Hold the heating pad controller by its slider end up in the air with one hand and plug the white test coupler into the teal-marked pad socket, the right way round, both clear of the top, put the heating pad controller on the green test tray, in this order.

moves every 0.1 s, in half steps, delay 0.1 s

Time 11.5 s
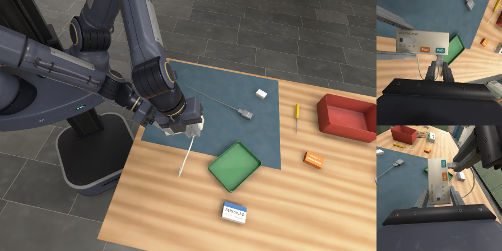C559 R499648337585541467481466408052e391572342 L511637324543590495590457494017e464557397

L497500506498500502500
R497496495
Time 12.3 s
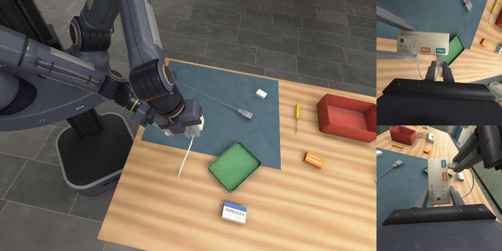C559 R499647336585540466479466408052e391572342 L511636323544590502589456491017e464558394

L497502506
L497502504
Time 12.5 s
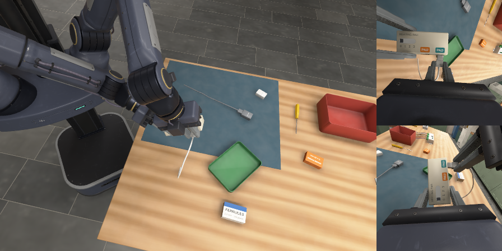C559 R499647336585540466480466408052e391572342 L511636324545589502589456491017e464558394

L498506500
L498506500
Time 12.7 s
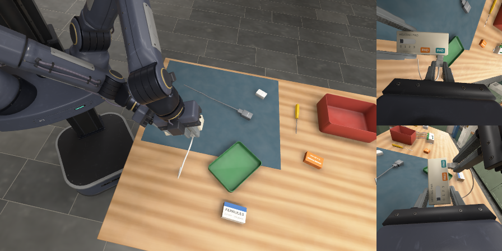C559 R499648336585540466480466408052e391572342 L511637324545589502589456490017e464558394

L498502502494500501500
L499498506490500502500
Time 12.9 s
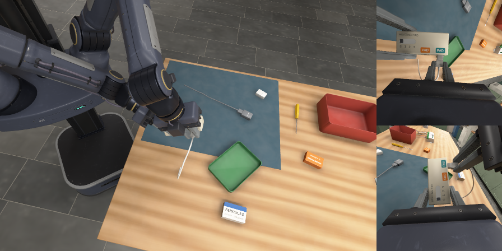C559 R499648336585541466480466408052e391572342 L511637324545590501589456491017e464558394

L501496508485500504500
L501496508487500504500
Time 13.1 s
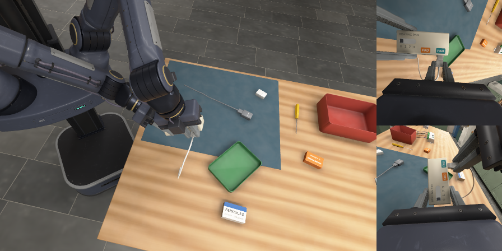C559 R499648337585541467480466408052e391572342 L511637324543590497590457493017e464557397

L499496506491500503500
hold
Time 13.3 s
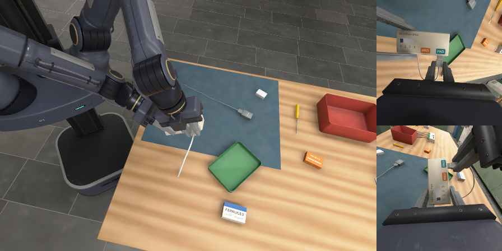C559 R499648337585541467481466408052e391572342 L511636325542590493590458495017e464557399

hold
hold
R495494495501504496500 L501502506
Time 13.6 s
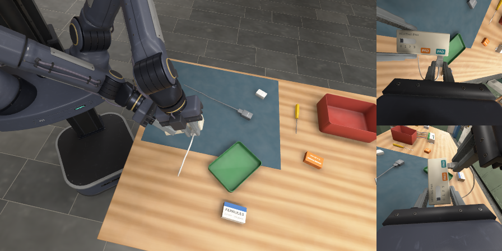C559 R499648337585541467481466408052e391572342 L511637325542590493590458495017e464556399

R495492491501508496500 L502506510502498498500
R494490485501512494500 L504508515502496498500
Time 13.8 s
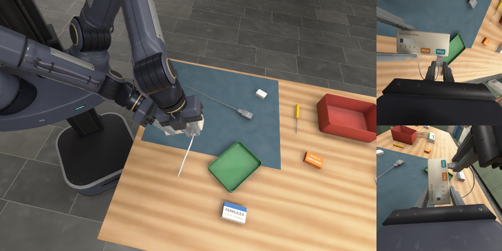C559 R499648337585541467480466408052e391572342 L511637325542590493590457495017e464556400

R493488481499514492500 L505508519504496501500
R493486479500514490500 L507508521
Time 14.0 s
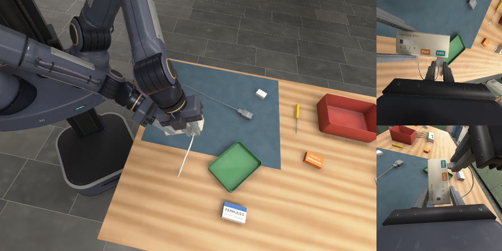C559 R499648337585541466479467408052e391572342 L511637325542590493590457495017e464556400

R494486475501516492500 L506510523506494501500
R492486472 L507512519504492501500
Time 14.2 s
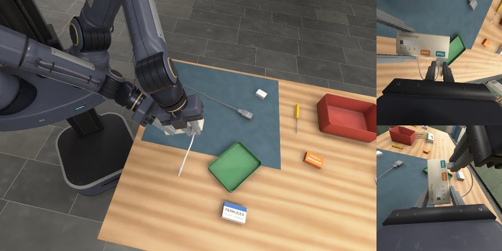C559 R499647337585540465478467408052e391572342 L511637326542591493591458496017e464556400

R492486472499516492500 L507514517
L507512517
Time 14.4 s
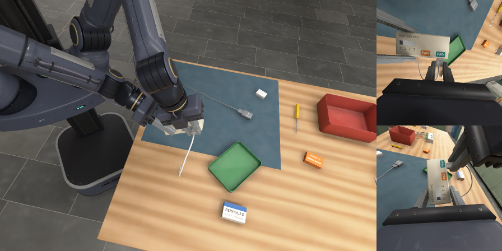C559 R498648336585540465478467408053e391572342 L511638326541591493591459497017e464556400

L505508519
hold
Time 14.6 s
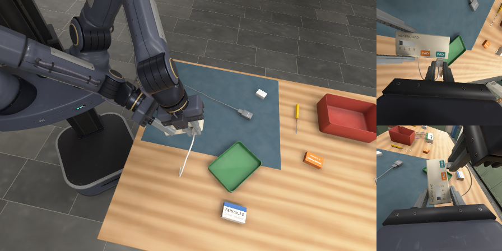C559 R498648337585540465478467408053e391572342 L512638326541591493591459497017e464556400

hold
hold
L505510519
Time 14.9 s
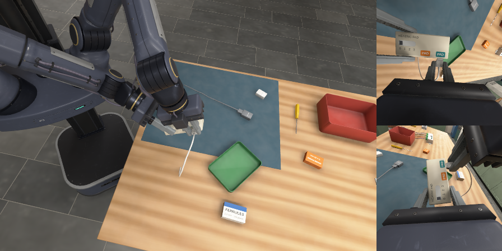C559 R498647337585540465478467408053e391572342 L512638326541591493591459497017e464556400

L507510519506494501500
L507512521506492501500
L509512522506492501500
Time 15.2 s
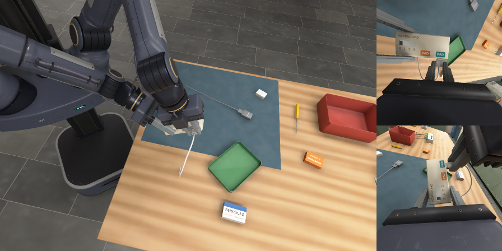C559 R498647337585540465478467408053e391572342 L512638326541591493591459498017e464556400

L507512519506492501500
L507514517506492501500
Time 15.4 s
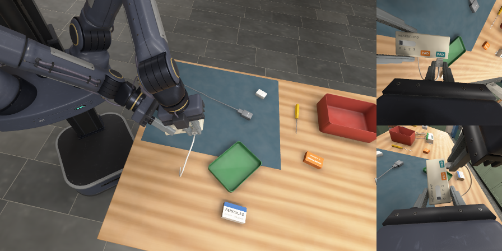C559 R498648337585540466478467408053e391572342 L512638327540591494591460499017e464557400

L507512517506494499500
L505510519
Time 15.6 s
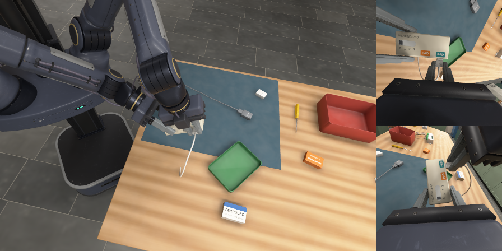C559 R498648337585540466478467408054e391572342 L512638327540592495592460500017e465557399

L503508519507498497500
hold
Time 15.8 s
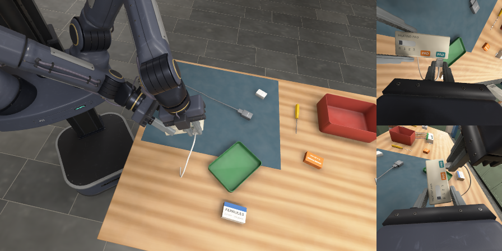C559 R498648337585540466478467408054e391572342 L512638327540591495592460500017e465557399

hold
R496486473
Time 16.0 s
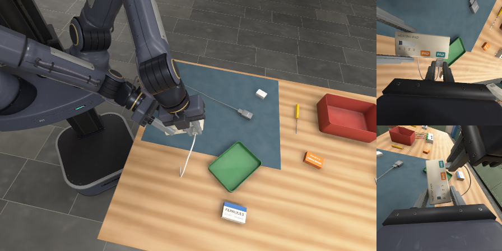C559 R498647337585540465478467408054e391572342 L512638327541591495591459500017e465557399

hold
R496486473499518492500 L505510519508496503500
R496486475 L505510519511496506500
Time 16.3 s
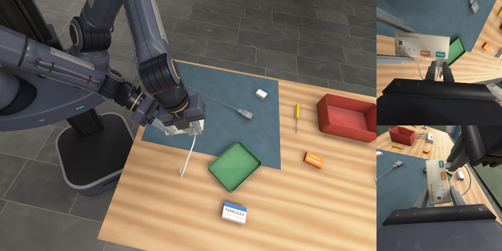C559 R498647337585540465477467408054e391572342 L512638327540592495592460499017e465557399

R496488475501518492500 L503512519513496506500
R496488477 L503510517514498504500
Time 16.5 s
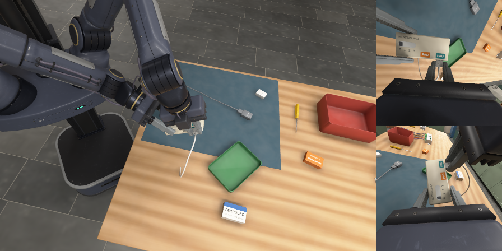C559 R498647337584540464476468408054e392572342 L513639327538592497593462499017e465558398

R496488477500516490500 L503510521514496504500
R497488477500518490500 L504510523
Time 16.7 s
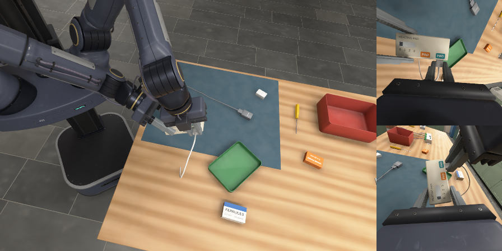C559 R498647337584540464476468408054e392572342 L513639327537593499593463497017e466558398

hold
L503508521504496501500
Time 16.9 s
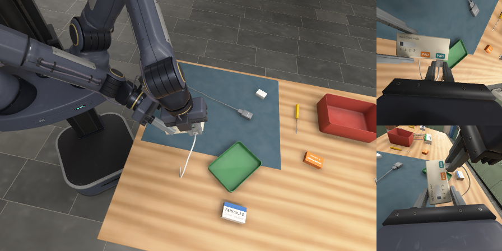C559 R499647337584539464475468408054e392573343 L513639327536593500593464497017e466558397

L503508521502496500500
hold
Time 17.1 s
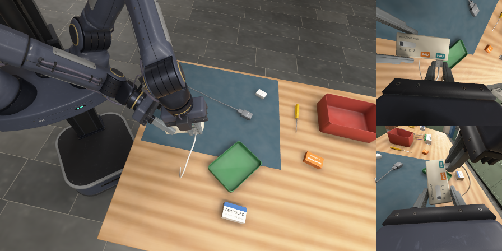C559 R499647337585539464475468408054e392573343 L513639328536593499593464497017e466558397

hold
hold
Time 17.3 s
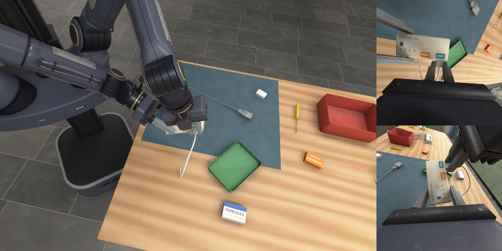C559 R499647337585539464475468408054e392573343 L513639328536593498593464498017e466558398

R495488481499514494500 L496504510507506497500
R494490489501510496500 L494500501505514495500
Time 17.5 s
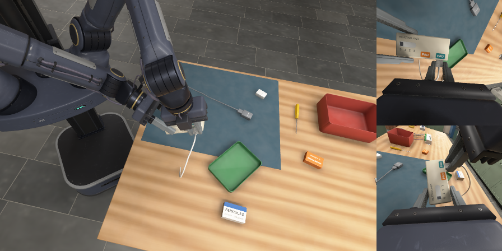C559 R499647337584539463475468409054e392573343 L513639327537593498593463496017e466558398

R495494495501506496500 L492498499503512494500
R498496502498500498500 L494496499501508496500
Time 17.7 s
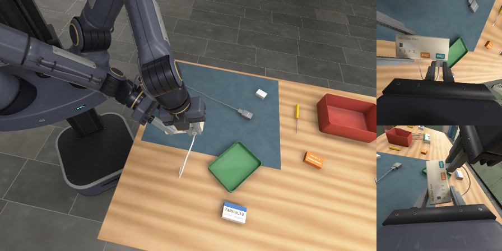C559 R498647337584539463474469409054e392572343 L512639327538592497592462492017e465558398

R499500504498496500500 L496496497
R499500508498496502500 L496496497
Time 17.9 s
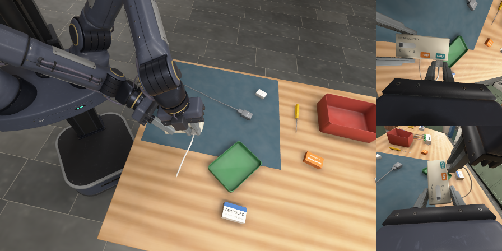C559 R499647337585539464475468408052e392573343 L511638327539592496591461489017e465557399

L496496497
R497500508500498502500
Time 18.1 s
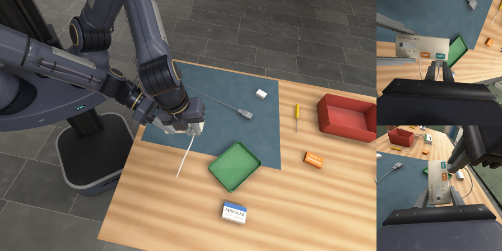C559 R499647337585539464475468408052e392573343 L511639327539592497591461489017e465557399

L496496497498500500500
hold
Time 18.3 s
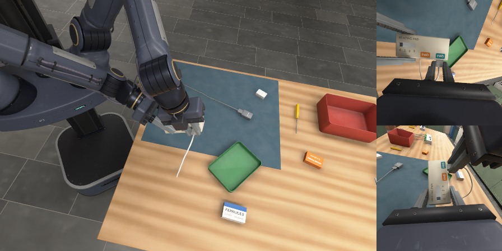C559 R499647337585539464475468408052e392573343 L511638327539592497592461489017e465557399

hold
L496494497498500498523
hold
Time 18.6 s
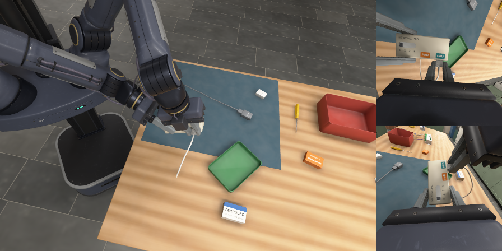C559 R499647337584539464475468408052e392573343 L511639327539592496592461489017e465557399

hold
hold
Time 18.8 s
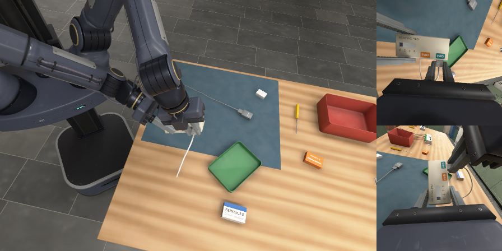C559 R499647337585539464475468408052e392573343 L511638327539592496591461489017e465557399

hold
hold
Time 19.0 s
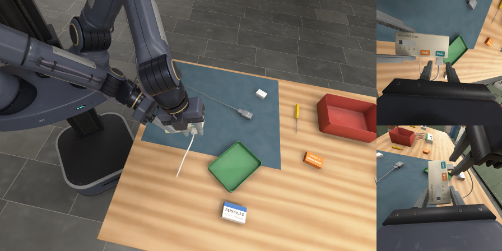C559 R499648338585540465477468408052e392573343 L511638326539592496591461489040e465557399

hold
R496498499 L494492497
R496496497500502498500 L490482496502500500520
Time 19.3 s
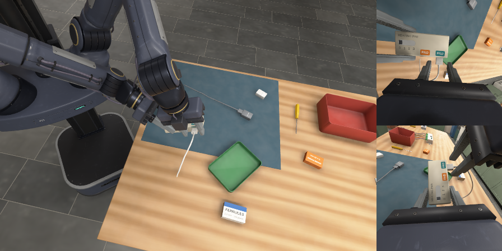C559 R499648338585540465477468408052e392573343 L511638326539592496591460489040e465557399

R496496497 L489466494504506499500
R498498500500500500500 L490456498509514497536
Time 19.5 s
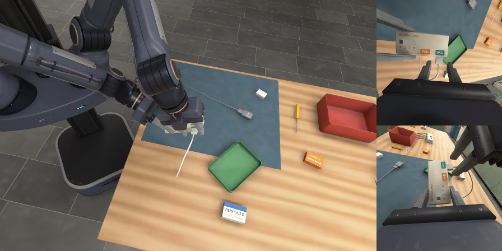C559 R499647338585540464476468408052e392573343 L511636326539592497591461489040e464557399

R499506506505496505500 L504456511519528495500
R500512510510490512500 L524466526530542492500
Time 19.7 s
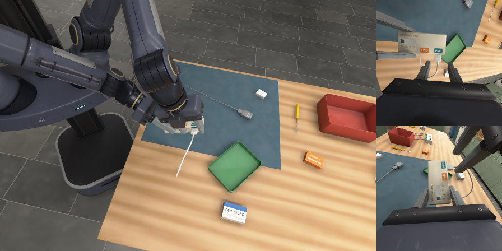C559 R499647338584540464476468408052e392573343 L510632325540592497590460484051e464556399

R504522513517484519500 L543484537538552492500
R506526515523480522500 L552496541540556490500
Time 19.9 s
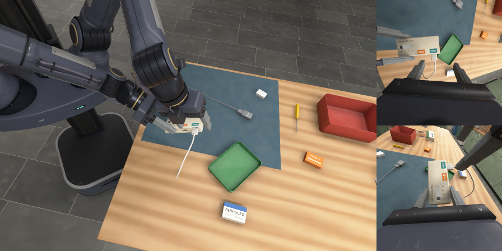C559 R499649339584544468480471407052e392572342 L512629327542591500586460468076e464556400

R504522515519482519500 L545506533531546493500
R500518514514486514500 L533506523521532495500
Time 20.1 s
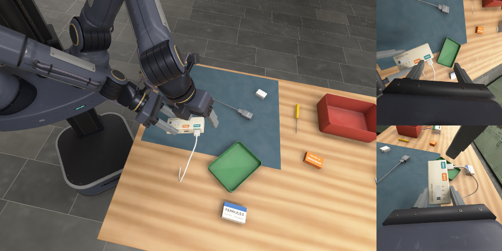C559 R500653340581555480491479403052e391572343 L519629332546589505573465442076e465557401

R500514512512490512500e514490567 L524504518517524495500
R502512510511490510500e523494609 L522502518517524495500
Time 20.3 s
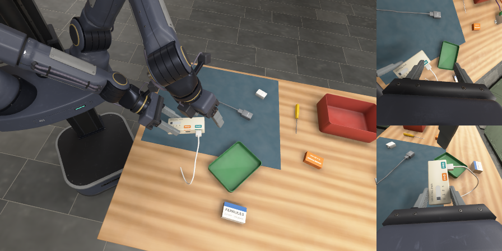C559 R500655342579560486496483402052e392571348 L522630334548588506567468433076e466557401

R504506513511490510500e530506634 L527504520519528495500
R502514514516486515500e531526602 L540508529525538494500
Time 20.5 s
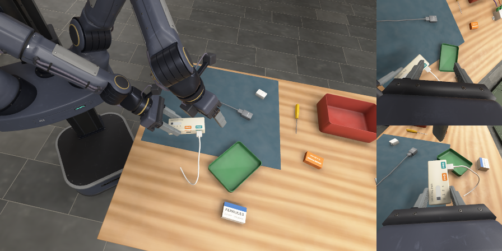C559 R501656343577563492500487401052e395571361 L525630336550586507560472425076e467558402

R501524516521484521500e532538554 L553510535534550491500
R500538510517484521500e531540509 L559512538540556490500
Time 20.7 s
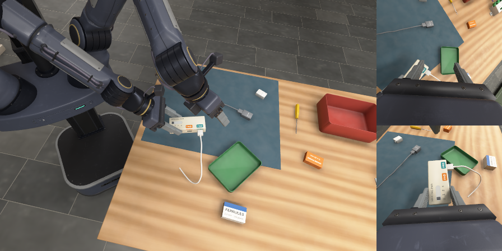C559 R502658344574567500506493400052e398575368 L530631339553585508547478415076e468558403

R499540508512490514500e526534490 L555510535536554491500
R495534503507494505500e516524486 L540508527528540492500
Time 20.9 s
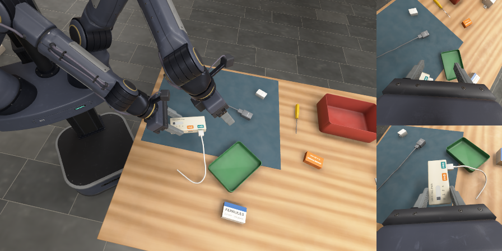C559 R502662345568573508512500401052e401578367 L536633343557581509529490405076e469559404

R495522503e510516489 L525502518517526495500
R496510501e505508493 L509498507509512497500
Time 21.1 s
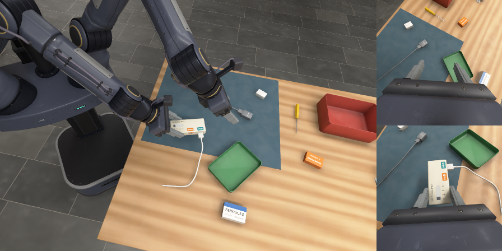C559 R502665346567573510513502401052e402579366 L540634345560580508518497402076e469559405

Re503504496
hold
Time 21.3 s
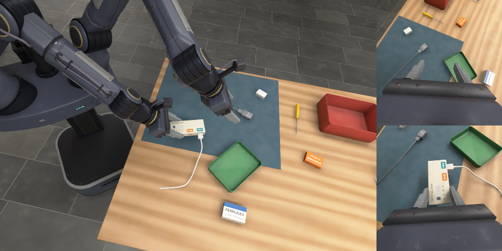C559 R502666346567573511513502401052e402580366 L542634346561579508512500401076e469559405

L496498499
R498500500
R498506502
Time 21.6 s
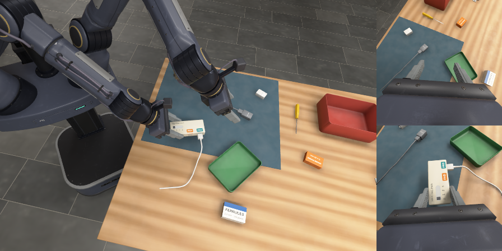C559 R502666346567573510513502401052e402580366 L542634346561579508512500401076e469559405

R498516502
R498528500
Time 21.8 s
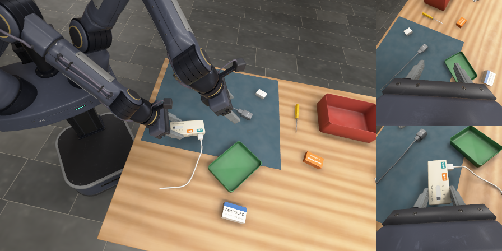C559 R502667346567573510513502401052e402580365 L541634346561579508513500401076e469559405

R498534500
R498528502
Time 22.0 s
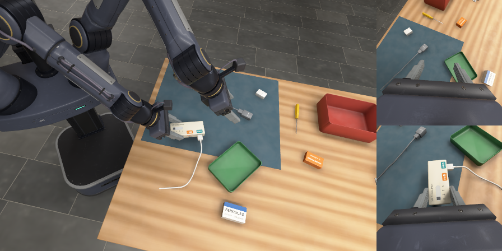C559 R502671346567573510513502401052e404583364 L541634346561579508513500401076e469559405

R496518501
R496512501
